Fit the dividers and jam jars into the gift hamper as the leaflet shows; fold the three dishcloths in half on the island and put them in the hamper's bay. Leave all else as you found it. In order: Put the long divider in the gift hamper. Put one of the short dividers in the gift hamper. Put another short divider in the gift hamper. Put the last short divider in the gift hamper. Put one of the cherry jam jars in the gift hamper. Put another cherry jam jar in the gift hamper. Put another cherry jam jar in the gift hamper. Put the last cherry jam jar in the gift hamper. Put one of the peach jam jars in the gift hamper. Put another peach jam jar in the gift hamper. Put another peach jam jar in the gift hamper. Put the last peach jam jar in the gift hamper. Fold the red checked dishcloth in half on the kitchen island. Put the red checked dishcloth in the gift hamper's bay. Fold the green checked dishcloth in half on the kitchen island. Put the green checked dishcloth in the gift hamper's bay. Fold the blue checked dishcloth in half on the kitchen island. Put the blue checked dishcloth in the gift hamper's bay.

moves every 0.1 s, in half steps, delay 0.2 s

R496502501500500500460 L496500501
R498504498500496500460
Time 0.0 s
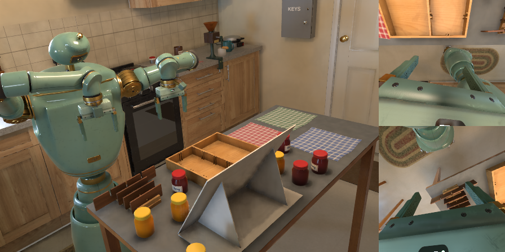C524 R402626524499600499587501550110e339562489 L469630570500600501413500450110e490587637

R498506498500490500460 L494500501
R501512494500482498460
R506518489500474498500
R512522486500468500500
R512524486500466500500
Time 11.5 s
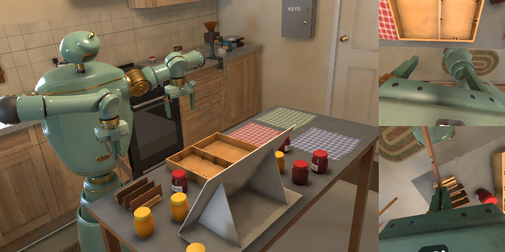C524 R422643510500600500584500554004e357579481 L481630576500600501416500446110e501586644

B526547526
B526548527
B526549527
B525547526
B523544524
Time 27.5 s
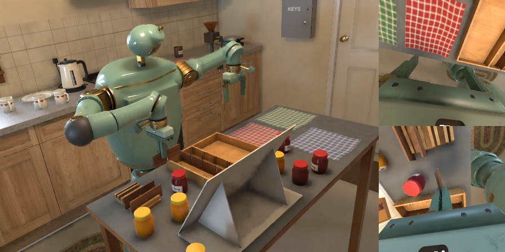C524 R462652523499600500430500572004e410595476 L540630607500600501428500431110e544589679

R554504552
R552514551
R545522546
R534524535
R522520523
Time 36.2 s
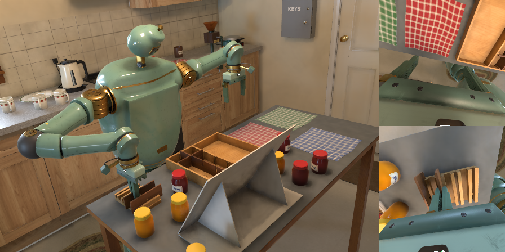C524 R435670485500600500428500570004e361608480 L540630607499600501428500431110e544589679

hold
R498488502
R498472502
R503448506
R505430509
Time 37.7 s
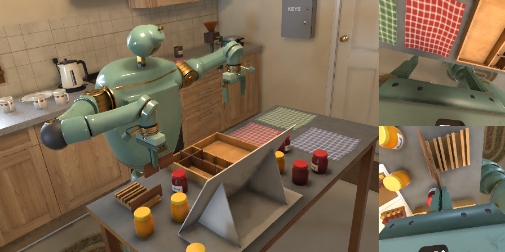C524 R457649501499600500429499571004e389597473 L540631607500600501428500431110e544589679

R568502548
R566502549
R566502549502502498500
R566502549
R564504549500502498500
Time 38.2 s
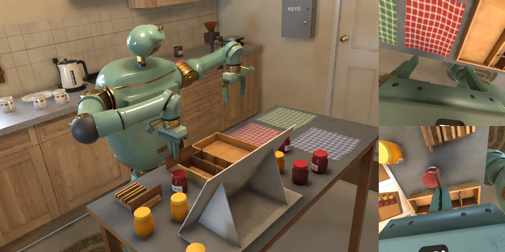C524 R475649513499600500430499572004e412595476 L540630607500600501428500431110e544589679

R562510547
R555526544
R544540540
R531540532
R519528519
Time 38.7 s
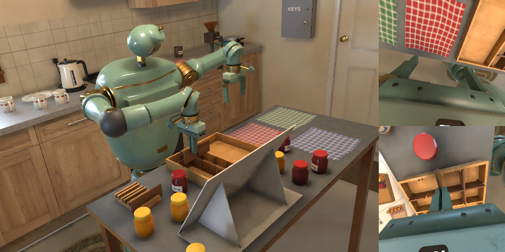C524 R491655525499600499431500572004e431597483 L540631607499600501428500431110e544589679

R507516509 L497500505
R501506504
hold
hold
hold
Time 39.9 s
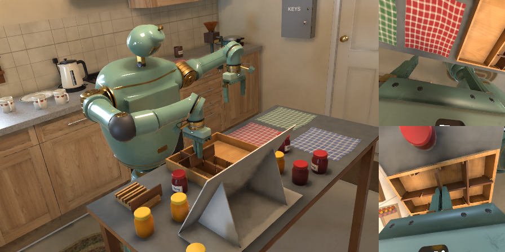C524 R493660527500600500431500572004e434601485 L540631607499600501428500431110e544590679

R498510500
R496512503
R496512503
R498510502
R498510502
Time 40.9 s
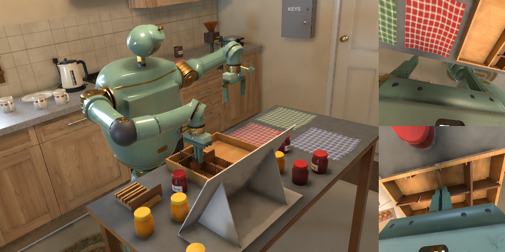C524 R493666527500600500431500572004e434605485 L540631607499600501428500431110e544590679

R498512500e503522504
R498512500e503524504
R498510502
R498510502
R498510502
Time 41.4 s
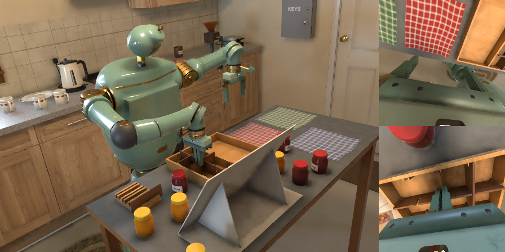C524 R493669527500600500431500572004e434608485 L540631607499600501428500431110e544590679

R496512503
R496512503
R498510502
R498500500
hold
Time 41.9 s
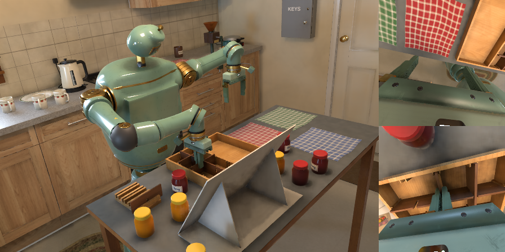C524 R493671527500600499431500572004e434610485 L540631607499600501428500431110e544590679

hold
R496500503
hold
hold
R498500502500500500524
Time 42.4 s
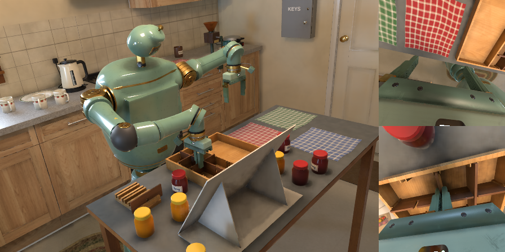C524 R493671527500600500431500572004e434610485 L540631607499600501428500431110e544590679

hold
hold
hold
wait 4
R498486502
R498470500
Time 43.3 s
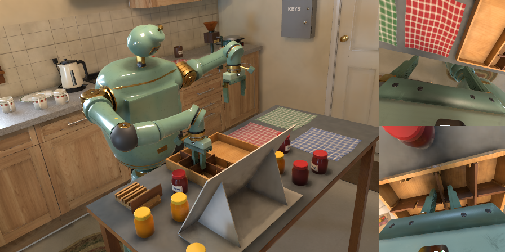C524 R493671527500600500431500572028e434610485 L540631607499600501428500431110e544590679

R496450499
R489436494
R477434483
R465444471
R456460460
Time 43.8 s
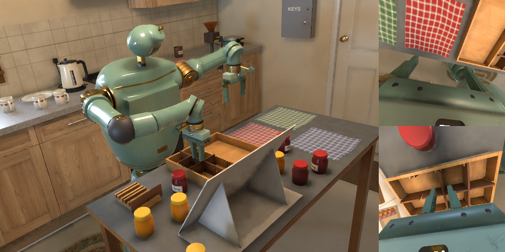C524 R491658525500600500431500572028e431600483 L540631607499600501428500431110e544590679

R448478451
R442492448
R439498446500498502500
R439500446
R441500446
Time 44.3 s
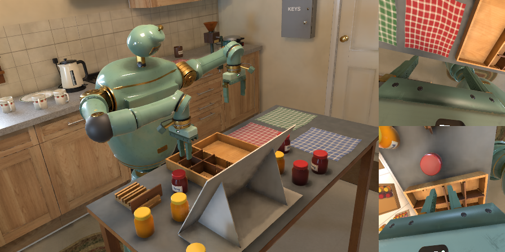C524 R478652512500600500430500572028e414596476 L540631607499600501428500431110e544590679

R441500444e431520486
R439500446498498500500
R439500446
R441500446
R441500446
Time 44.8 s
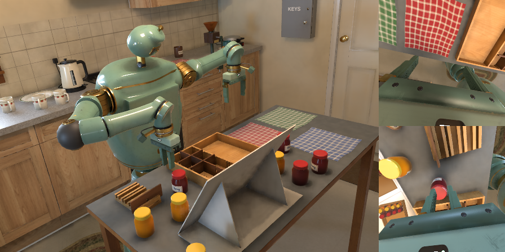C524 R462652498500600500429500571028e393599473 L540631607499600501428500431110e544590679

R441502446500498500500
R441506446
R444514450
R451530457
R460548464
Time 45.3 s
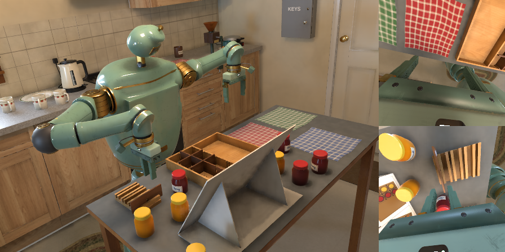C524 R447653484500600500429500570028e373602476 L540631607499600501428500431110e544590679

R472562476
R484568490
R494558499
R498540500
R498520502498500500500
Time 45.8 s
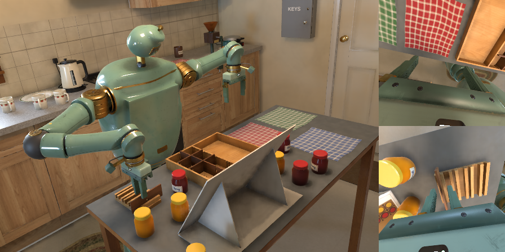C524 R441668478500600501429499570028e367608478 L540631607499600501428500431110e544590679

hold
hold
hold
R500500500500500500472
hold
hold
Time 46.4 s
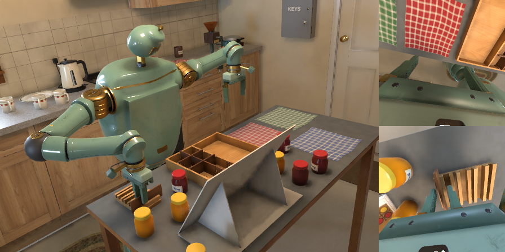C524 R441670478500600500429500570028e367609478 L540631607499600501428500431110e544590679

R500500502500498498500
hold
hold
hold
R498488502
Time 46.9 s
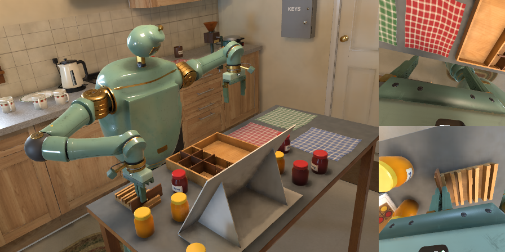C524 R442670478500600500428500569004e367609478 L540631607499600501428500431110e544590679

R498472502
R501450504
R503436508
R510430515
R519434519
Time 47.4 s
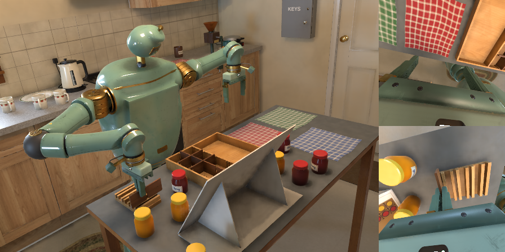C524 R442661478501600499428501569004e367606478 L540631607499600501428500431110e544590679

R530446524
R541464530
R554482534
R562492535502502500500
R566498537
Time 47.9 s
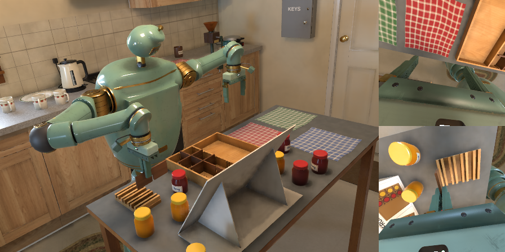C524 R452648484500600499428500569004e378600475 L540631607499600501428500431110e544590679

R566500538
R566502538500502498500
R566502538
R566502538
R566500537500502500500
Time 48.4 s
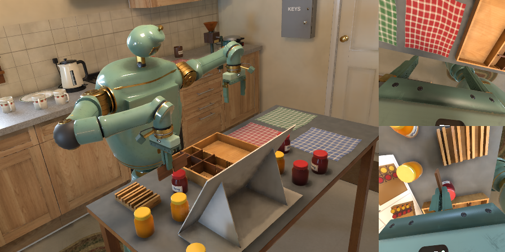C524 R470648493500600500429500571004e399598473 L540631607500600501428500431110e544590679

R566500537
R566500538500502498500
R565500539
R564500537
R564506537500502498500
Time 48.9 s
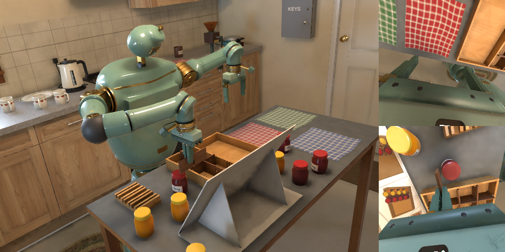C524 R488649503499600500430499572004e419596478 L540631607500600501428500431110e544590679

R560512537
R550526537
R540538534
R526538526
R517530518
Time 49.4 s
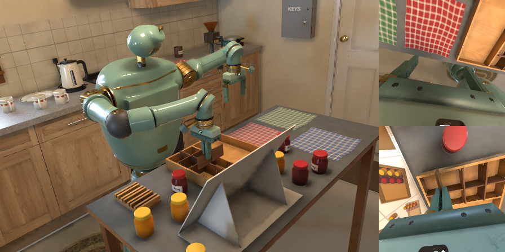C524 R503653512499600500431500572004e434599485 L540631607499600501428500431110e544590679

R507516509
hold
R496500503
hold
hold
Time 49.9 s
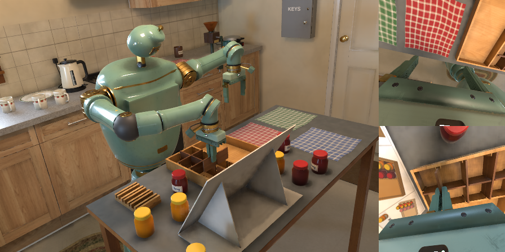C524 R506657514500600500431500572004e437601487 L540631607499600501428500431110e544590679

R498502500
R496504501
R496508503
R496510503
R496512503
R496512503
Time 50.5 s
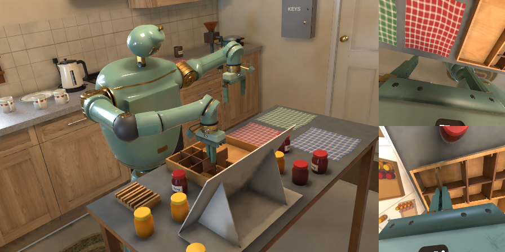C524 R505659514500600500431500572004e437602487 L540631607499600501428500431110e544590679

R498512502
R498512500
R498512500
R496512503
R496512503
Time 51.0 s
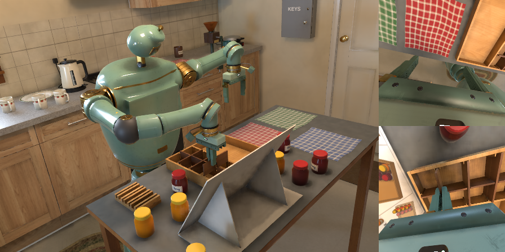C524 R505662514500600500431500572004e437604487 L540631607499600501428500431110e544590679

R498512502
R498510502
R498510502
R496512503
R496512503
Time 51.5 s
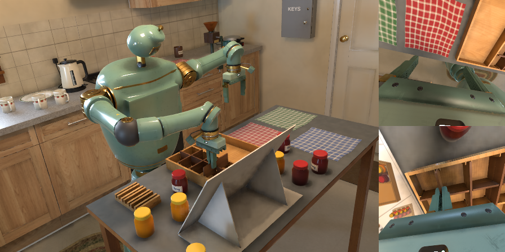C524 R505665514500600500431500572004e437606487 L540631607499600501428500431110e544590679

R498512502
R498512500
R496512501
R496510503
R498510502
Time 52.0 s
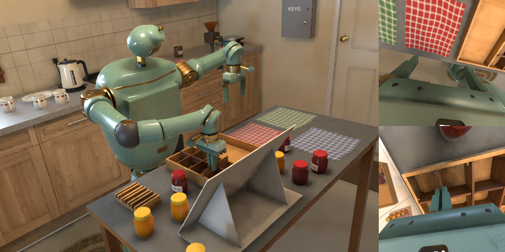C524 R505668514500600500431500572004e437609487 L540631607499600501428500431110e544590679

R498512502
R498512502
R496512503
R496508503
R496500503
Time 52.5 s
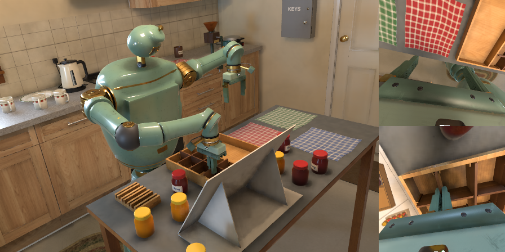C524 R505671514500600500431500572004e437610487 L540631607499600501428500431110e544590679

hold
hold
hold
hold
hold
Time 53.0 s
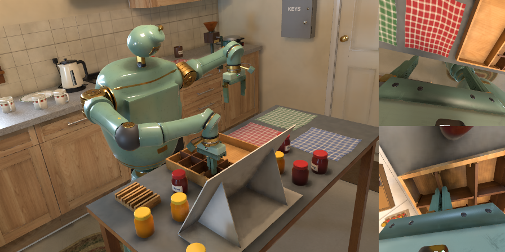C524 R505671514500600500431500572004e437610487 L540631607499600501428500431110e544590679

R498500502500500500524
hold
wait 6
R498490500
R498480500
R496466503
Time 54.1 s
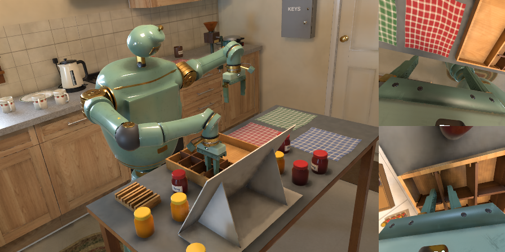C524 R505670514500600500431500572028e437610487 L540631607499600501428500431110e544590679

R496458503
R498460502
R498472502
hold
hold
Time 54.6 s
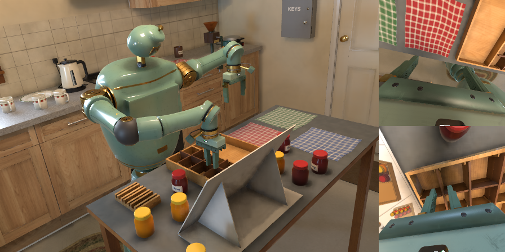C524 R505662514500600500431500572028e437604487 L540631607499600501428500431110e544590679

R498500500
hold
R496498501500500500540
R491490497500500500540
R487480492500500500540
R476470485500504500514
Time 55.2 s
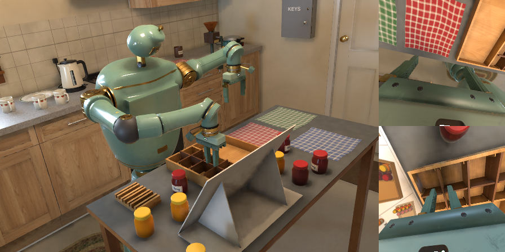C524 R505661514500600500431500572046e436603486 L540631607499600501428500431110e544590679

R463466481500510500500
R450474477500518500500
R440490481500528502500
R435498482500534502500
R435500482500534500500
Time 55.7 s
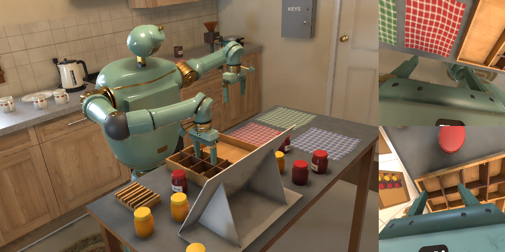C524 R496654509500600500438500579075e426597481 L540631607499600501428500431110e544590679

R433500482500534500500
R433500482500534502500
R437504483500532502500
R445512486500528502500
R464532491500520502500
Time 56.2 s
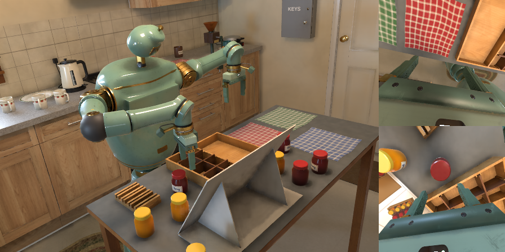C524 R478654503500600500468500595075e410594475 L540631607499600501428500431110e544590679

R483550496
R494548501500502500500
R496534501
R496518503
hold
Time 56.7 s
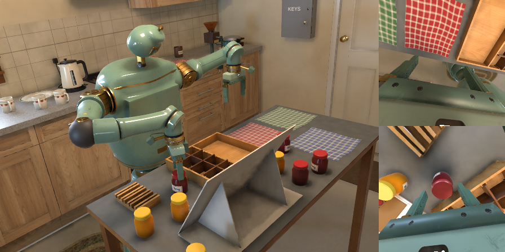C524 R473663502500600500477500597075e406600474 L540631607499600501428500431110e544590679

hold
hold
R498500502500500500460
R498500500500500500460
R498500500500500500460
R498500500500500500460
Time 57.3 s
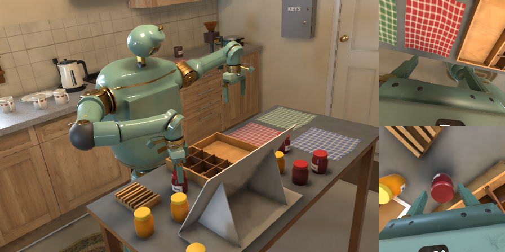C524 R473664502500600500477500597057e406600474 L540631607499600501428500431110e544590679

R498500502500500500490
R498500502498500500490
R500500502498500500490
hold
R500502500
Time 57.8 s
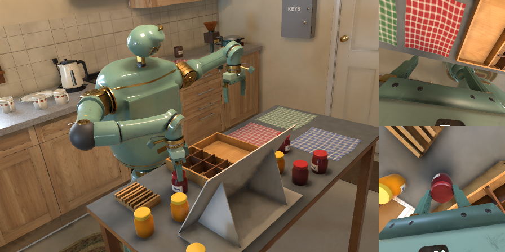C524 R473664502499600500476500597051e406600474 L540631607499600501428500431110e544590679

R500502500500500498500
hold
hold
R498502502
R498500502
R498490502
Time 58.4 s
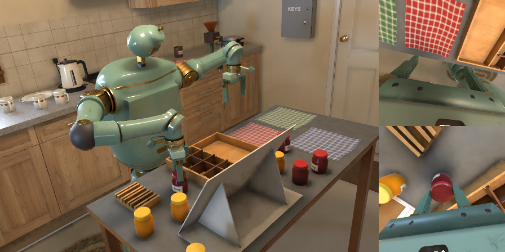C524 R473664502500600500476500597051e406600474 L540631607499600501428500431110e544590679

R498476502
R498454502
R499438504
R501430508
R506434511
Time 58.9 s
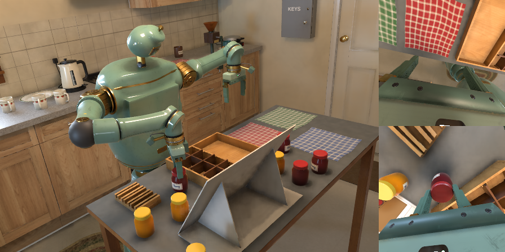C524 R473658502500600500476500597051e406595475 L540631607499600501428500431110e544590679

R507444521500502500500
R509456535500504500500
R508474551500506500500
R507488562500508500500
R506496568502510500500
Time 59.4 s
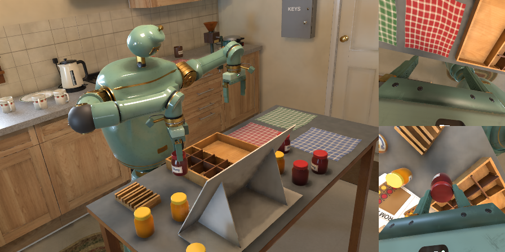C524 R476644507500600499478500598051e410585477 L540631607499600501428500431110e544590679

R505498570502510500500e547500515
R505498570500512498500
R505500572500510498500
R505498570500510500500
R505498570502510500500
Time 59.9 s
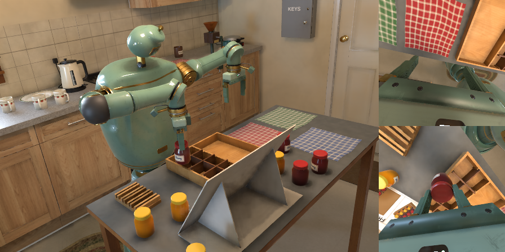C524 R478643524500600499488501599051e421580482 L540631607499600501428500431110e544590679

R505498570502510500500
R505498570500510500500
R507498570500510500500
R508500568502510500500
R511510561502508500500
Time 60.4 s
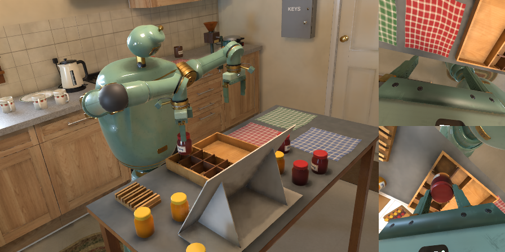C524 R480643542500600499497501600051e434575491 L540631607499600501428500431110e544590679

R516520550
R516522536500502498500
R513518522
R506510511
R501504504
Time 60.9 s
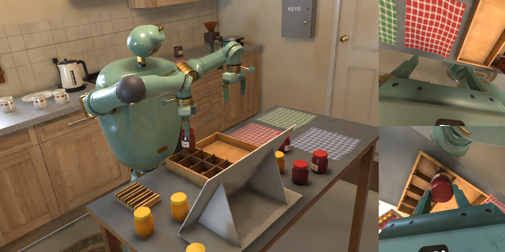C524 R484647556500600500502500600051e444575499 L540631607499600501428500431110e544590679

hold
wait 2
R498500500
R498502500
R498506500
R498508500
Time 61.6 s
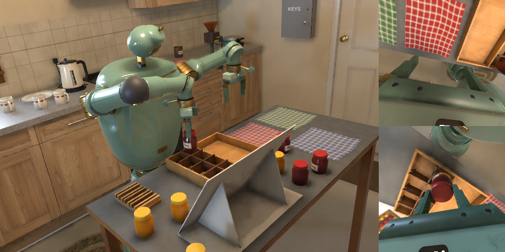C524 R485648556501600500502500600051e444576499 L540631607499600501428500431110e544590679

R498510502
R498510502e503526491
R498510502
R498510502
R498510502
